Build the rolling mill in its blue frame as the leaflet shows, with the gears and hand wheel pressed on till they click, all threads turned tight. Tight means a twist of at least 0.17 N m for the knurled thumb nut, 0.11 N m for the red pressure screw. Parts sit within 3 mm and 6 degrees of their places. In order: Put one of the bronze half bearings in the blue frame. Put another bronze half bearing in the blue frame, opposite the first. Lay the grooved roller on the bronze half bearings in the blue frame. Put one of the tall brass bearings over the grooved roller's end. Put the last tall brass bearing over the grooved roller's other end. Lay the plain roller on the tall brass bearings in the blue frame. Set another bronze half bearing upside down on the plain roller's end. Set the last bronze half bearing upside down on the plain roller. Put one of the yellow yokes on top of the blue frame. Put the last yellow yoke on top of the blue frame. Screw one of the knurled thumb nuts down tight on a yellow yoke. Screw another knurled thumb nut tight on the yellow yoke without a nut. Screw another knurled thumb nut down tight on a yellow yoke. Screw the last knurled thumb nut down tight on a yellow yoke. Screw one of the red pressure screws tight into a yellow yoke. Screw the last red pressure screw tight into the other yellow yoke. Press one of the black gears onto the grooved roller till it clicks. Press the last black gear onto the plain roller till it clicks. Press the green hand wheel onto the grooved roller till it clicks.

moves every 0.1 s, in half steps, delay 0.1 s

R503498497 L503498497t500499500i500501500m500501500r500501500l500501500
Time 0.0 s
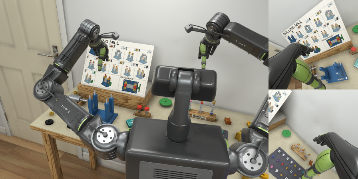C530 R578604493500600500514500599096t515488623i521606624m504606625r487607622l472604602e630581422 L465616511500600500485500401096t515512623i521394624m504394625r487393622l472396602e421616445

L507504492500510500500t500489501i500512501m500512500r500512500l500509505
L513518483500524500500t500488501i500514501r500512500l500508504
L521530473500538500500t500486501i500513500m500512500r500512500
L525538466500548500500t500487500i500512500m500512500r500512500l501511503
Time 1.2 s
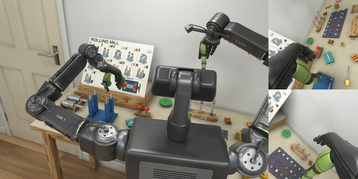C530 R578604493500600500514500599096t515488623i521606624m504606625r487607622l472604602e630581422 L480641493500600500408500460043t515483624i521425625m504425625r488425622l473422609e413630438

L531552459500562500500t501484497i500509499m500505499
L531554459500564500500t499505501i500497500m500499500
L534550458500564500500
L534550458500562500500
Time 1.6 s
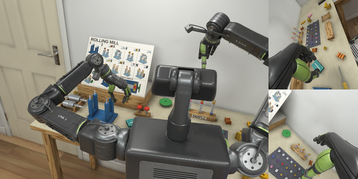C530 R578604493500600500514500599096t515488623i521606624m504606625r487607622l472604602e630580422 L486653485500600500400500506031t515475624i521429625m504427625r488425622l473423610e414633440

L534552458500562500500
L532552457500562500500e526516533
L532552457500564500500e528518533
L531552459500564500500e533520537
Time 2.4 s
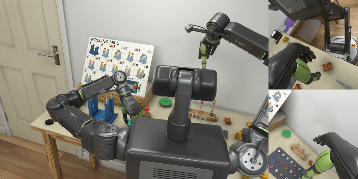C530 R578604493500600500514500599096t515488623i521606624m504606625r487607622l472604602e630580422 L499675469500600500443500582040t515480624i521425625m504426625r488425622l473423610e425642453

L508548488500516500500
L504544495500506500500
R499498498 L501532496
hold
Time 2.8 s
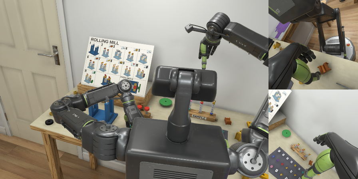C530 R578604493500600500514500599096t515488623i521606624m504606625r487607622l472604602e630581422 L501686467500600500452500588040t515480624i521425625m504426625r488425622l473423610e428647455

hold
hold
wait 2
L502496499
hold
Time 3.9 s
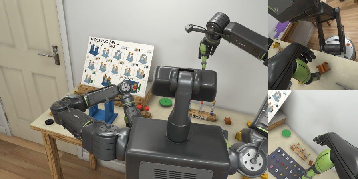C530 R578604493500600500514500599096t515488623i521606624m504606625r487607622l472604602e630581422 L501687467500600500452500588040t515480624i521425625m504426625r488425622l473423610e428648455

L501540498
L499530498
L501520498
L501516498502500499500
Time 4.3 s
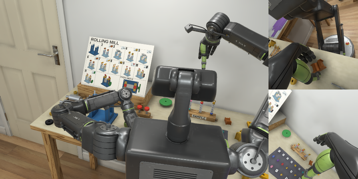C530 R578604493500600500514500599096t515488623i521606624m504606625r487607622l472604602e630581422 L500696467500600500453500588040t515480624i521425625m504426625r488425622l473423610e428651454

L501512498
hold
hold
hold
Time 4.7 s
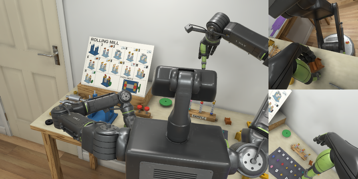C530 R578604493500600500514500599096t515488623i521606624m504606625r487607622l472604602e630581422 L500699467501600501453500588040t515480624i521425625m504426625r488425622l473423610e428652453

L501498498499500502500t500489500i500511500m500511500r500512500l500510500
L500500500
Lt500499500i500502500m500501500r500505500l500505500
Lt501494498i500500499m500499499r500502500l500504500
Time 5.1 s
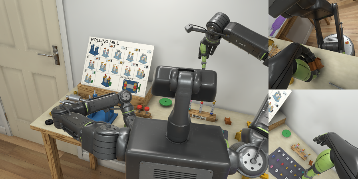C530 R578604493500600500514500599096t515488623i521606624m504606625r487607622l472604602e630581422 L500699467500600500452500588024t515473625i521434625m504434625r488435622l473431610e428653454

Lt502485496i500505499m500502499
Lt502476492i500512497m500507498r500503500l500504500
Lt502480494
Li499512497m500507498
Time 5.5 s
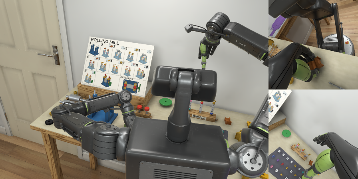C530 R578604493500600500514500599096t515488623i521606624m504606625r487607622l472604602e630581422 L500699467500600500453500588022t515469623i521433625m504432625r487436622l473435610e428653454

hold
hold
hold
L502482499
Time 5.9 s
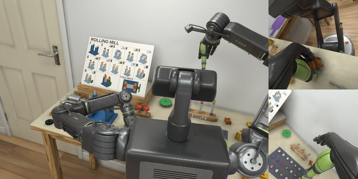C530 R578604493500600500514500599096t515488623i521606624m504606625r487607622l472604602e630581422 L500699467500600500453500588022t515470624i521433625m504433625r487437622l473436610e428653454

L502462499
L500442500500494500500e497472503
L496428505500484500500
L492414514500466500500
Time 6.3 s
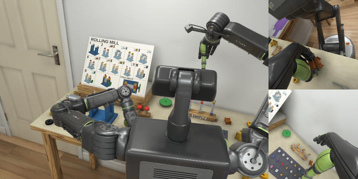C530 R578604493500600500514500599096t515488623i521606624m504606625r487607622l472604602e630580422 L500691468500600500450500587022t515469624i521433625m504433625r487437622l473436610e428650454

L487404521500448500500
L484398525500438500500
L484400525500436500500
L486410527500436500500
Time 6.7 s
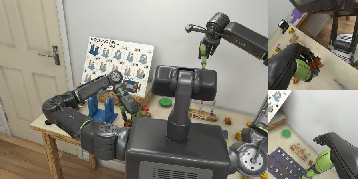C530 R578604493500600500514500599096t515488623i521606624m504606625r487607622l472604602e630580422 L497671472500600500421500562022t515469624i521433625m504433625r487437622l473436610e422642450

L486420527500436500500e475464472
L484436526500436500500t501482494
L484450525502434501500
L484466525502436501500
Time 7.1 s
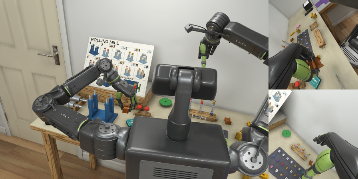C530 R578604493500600499514500599096t515488623i521606624m504606625r487607622l472604602e630580422 L493655478500600500402500518022t515469624i521433625m504433625r487437622l473436610e417635443

L484476525500436500500
L484486525500436500500
L484494525500436500500
L486498525500436500500
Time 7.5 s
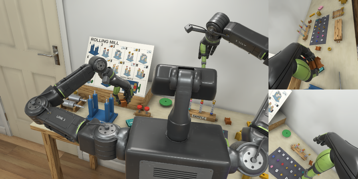C530 R577604493500600499514500599096t515488623i521606624m504606625r487607622l472604602e630580422 L490651484500600500404500470022t515469624i521433625m504433625r487437622l473436610e413633437

L487498523500436500500
L485496523502436501500
L484496525502434501500
L484496525500434500500
